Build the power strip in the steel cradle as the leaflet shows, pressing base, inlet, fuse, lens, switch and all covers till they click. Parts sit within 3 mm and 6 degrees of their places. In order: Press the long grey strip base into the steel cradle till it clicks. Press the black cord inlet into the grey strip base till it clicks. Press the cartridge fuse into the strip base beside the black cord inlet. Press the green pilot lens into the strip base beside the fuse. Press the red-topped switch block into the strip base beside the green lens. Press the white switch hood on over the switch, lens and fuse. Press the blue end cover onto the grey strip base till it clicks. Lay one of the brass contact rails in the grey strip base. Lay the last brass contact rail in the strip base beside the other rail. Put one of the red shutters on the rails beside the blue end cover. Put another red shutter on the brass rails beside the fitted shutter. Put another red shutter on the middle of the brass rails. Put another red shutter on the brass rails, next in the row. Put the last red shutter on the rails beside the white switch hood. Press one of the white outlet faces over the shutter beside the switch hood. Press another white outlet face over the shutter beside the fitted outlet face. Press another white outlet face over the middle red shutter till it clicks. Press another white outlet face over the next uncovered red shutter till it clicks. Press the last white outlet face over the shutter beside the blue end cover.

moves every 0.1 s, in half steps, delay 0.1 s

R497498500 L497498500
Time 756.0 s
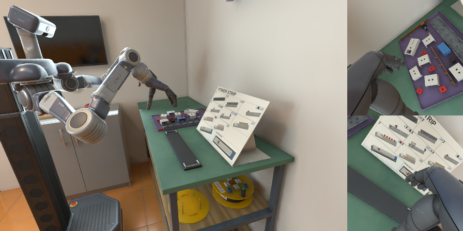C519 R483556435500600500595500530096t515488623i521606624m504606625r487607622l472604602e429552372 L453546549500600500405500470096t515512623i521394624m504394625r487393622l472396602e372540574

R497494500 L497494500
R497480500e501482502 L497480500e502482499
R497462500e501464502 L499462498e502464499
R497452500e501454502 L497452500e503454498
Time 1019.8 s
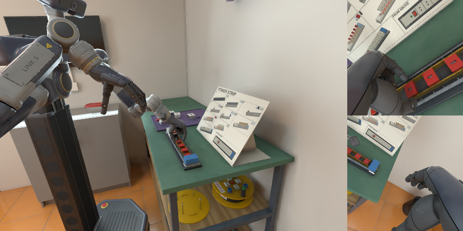C519 R459540373500600500599500517096t515488623i521606624m504606625r487607622l472604602e402533313 L501607448500600501403500474021t515478624i515427626m506457572r490459563l479461557e438580506

L485462540500518500500m500500501
L475470565500528500500r500501501
L470476578500534500500r500501501
L468482582500536500500e418514554
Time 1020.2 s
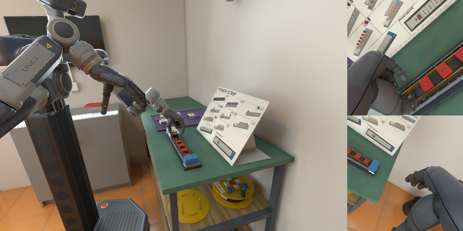C519 R460540373500600500599500517096t515488623i521606624m504606625r487607622l472604602e402533313 L498600456500600501401500487021t515478624i515427626m506457574r490459565l479461559e434581514

L468488582500536500500e413510547
L469490584500536500500e413508540
L469492584500536500500e419502535
L469494584500536500500e427494535
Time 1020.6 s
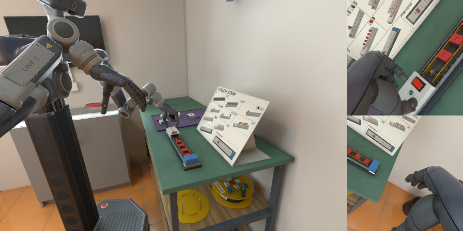C519 R459540373500600500599500517096t515488623i521606624m504606625r487607622l472604602e402533313 L491597474501600501401501515021t515478624i515427626m506457574r490460566l479461559e415584524

L467496585501536502500
L468496586501536502500
L469496584498538501500
L469498584498538501500
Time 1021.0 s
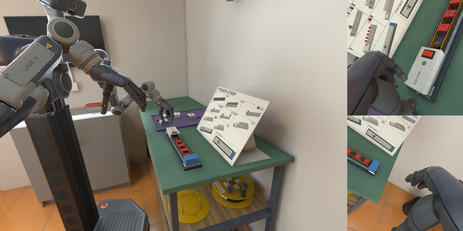C519 R459539374500600500599500517096t515488623i521606624m504606625r487607622l472604602e402533313 L484595494501600501410501544021t515478624i515427626m506457574r490460566l479461559e397580534

L469498584500536500500
L468498582501536502500
L468500582501536502500
L469502581498538501500
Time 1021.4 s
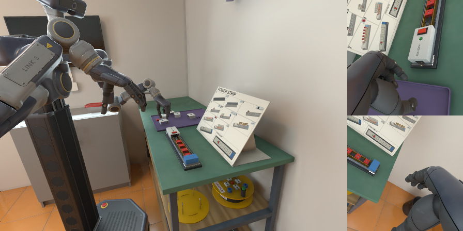C519 R459539374500600500599500517096t515488623i521606624m504606625r487607622l472604602e402533313 L478595510501600500423500564021t515478624i515427626m506457574r490460566l479461559e391576539

L469502581498538501500e489466533
L469502581500536500500e493464535
L468504582500536500500
L469508581500536500500
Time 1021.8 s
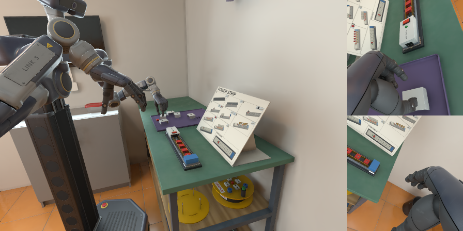C519 R459539374500600500599500517096t515488623i521606624m504606625r487607622l472604602e402533313 L472596528500600499444501583021t515478624i515427626m506457574r490460566l479461559e388569546

L471512577501536502500
L473518569501532502500
L480526551500524500500
L486528532500516500500
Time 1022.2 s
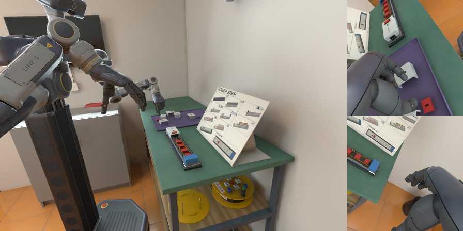C519 R459539374500600500599500517096t515488623i521606624m504606625r487607622l472604602e402533313 L465599546500600499469501595021t515478624i515427626m506457574r490460566l479461559e390562551

L492518516503508500500
hold
hold
L499498498500500500500
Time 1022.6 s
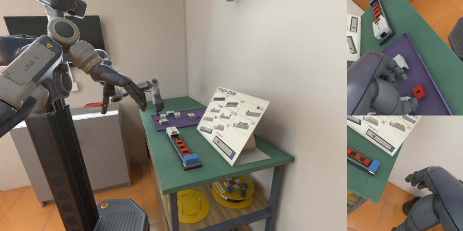C519 R459539374500600500599500517096t515488623i521606624m504606625r487607622l472604602e402533313 L464603549500600500474500597021t515478624i515427626m506457574r490460566l479461559e391562552

L499502498e500494503
L499518498
L499534498
L499540498
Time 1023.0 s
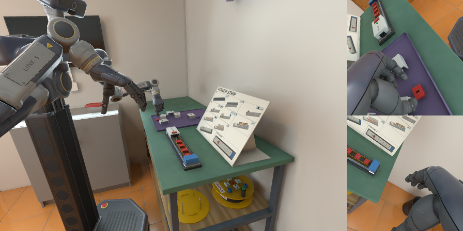C519 R459539374500600500599500517096t515488623i521606624m504606625r487607622l472604602e402533313 L464604549500600500474500597021t515478624i515427626m506457574r490460566l479461559e390562552

L499536498
L499528498
L499518498
L497508500
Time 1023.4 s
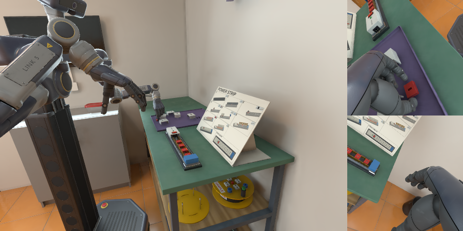C519 R459539374500600500599500517096t515488623i521606624m504606625r487607622l472604602e402533313 L464612549500600499474500597021t515478624i515427626m506457574r490460566l479461559e391565549

L497502500
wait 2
Lt500492500i501510500
Lt500498500i501504500
Lt500493499i501509498m500500499r500500499l500500499
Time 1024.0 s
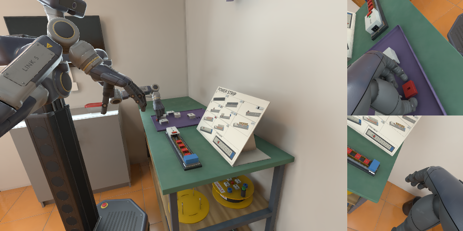C519 R459539374500600500599500517096t515488623i521606624m504606625r487607622l472604602e402533313 L464613549500600499474501597020t515477624i515428626m506457574r490460566l479461559e391565549

Lt501488497i502514496m500500497r500500497l500500497
Lt501487497i502514496l501500497
Lm500500497r500500497
L499488498i501510498m500500497r500500497l501499498
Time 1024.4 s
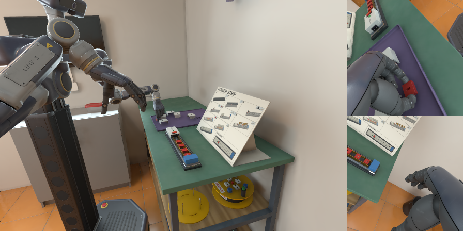C519 R459539374500600500599500517096t515488623i521606624m504606625r487607622l472604602e402533313 L464613549500600500474500597011t515472624i516436624m507457571r490460563l479461556e391565549

L499468498m500500497l500500498
L500446493502494499500m500500497r500500497l500500498e494484512
L506434481502488499500m500500497l500500498
L505446479500488500500m500500497r500499497l500499498
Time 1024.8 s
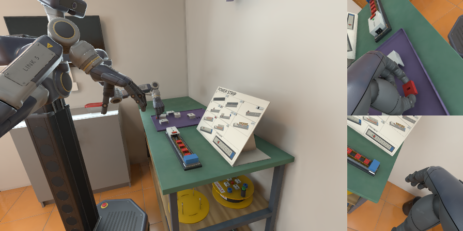C519 R460539374500600500599500517096t515488623i521606624m504606625r487607622l472604602e402533313 L465605548500600501471500596011t515472624i516436625m507457567r490460560l479460554e389563551

L501474487
Lm500499497l500499498
Lr499499499
hold
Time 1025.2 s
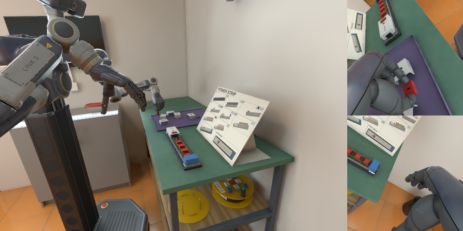C519 R459539374500600500599500517096t515488623i521606624m504606625r487607622l472604602e402533313 L465600545500600500468500595011t515472624i516436625m507456565r490459557l479459552e389563551

hold
L499498498m500499499r500499499l500499499
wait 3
L507480478500488500500
L516464454500476500500
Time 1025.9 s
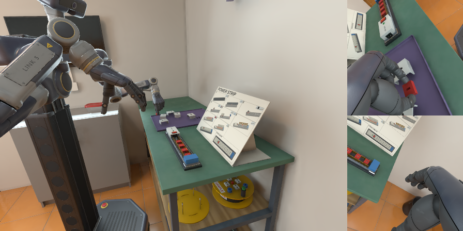C519 R459539374500600500599500517096t515488623i521606624m504606625r487607622l472604602e402533313 L466600545500600500468500595012t515472624i516436625m507455562r490458556l478458550e389563551

L522468438500468500500
L525480431499466498500e492522481
L525490428499464498500e492524479
L525494428500464500500
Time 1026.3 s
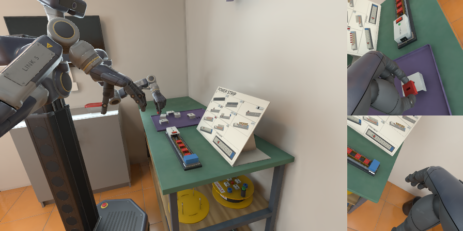C519 R459540374500600500599500517096t515488623i521606624m504606625r487607622l472604602e402533313 L470594533500600500448500585012t515472624i516436625m507455562r490458556l478458550e388566548

L525498428500464500500
L527500427500464500500
L527500427502464499500
L525500428500464497500
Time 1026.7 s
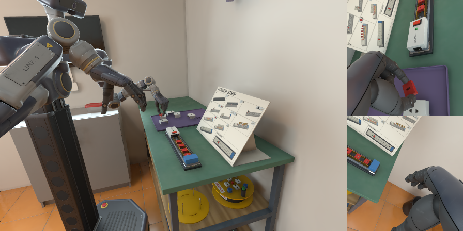C519 R459539374500600500599500517096t515488623i521606624m504606625r487607622l472604602e402533313 L476594517500600500427499568012t515472624i516436625m507455562r490458556l478458550e389572542

L525502428499464498500
L525502428499464498500e533522477
L525502428499464498500
L525502428499464498500
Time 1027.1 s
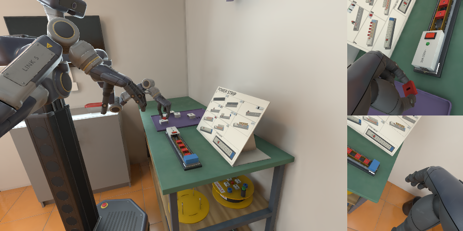C519 R459540374500600500599500517096t515488623i521606624m504606625r487607622l472604602e402533313 L483594500500600500410500543012t515472624i516436625m507455562r490458556l478458550e397579535

L526506430500462500500
L528506429502462499500
L526508430502464499500
L526508430500464500500
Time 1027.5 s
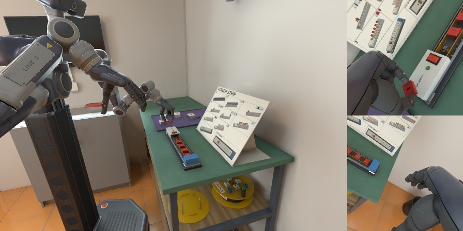C519 R459539374500600500599500517096t515488623i521606624m504606625r487607622l472604602e402533313 L489595484500600501401500517012t515472624i516436625m507455562r490458556l478458550e410583527

L526512430499464498500
L526514430500464497500
L525518431502464499500e575490461
L522522435499468498500e568486461
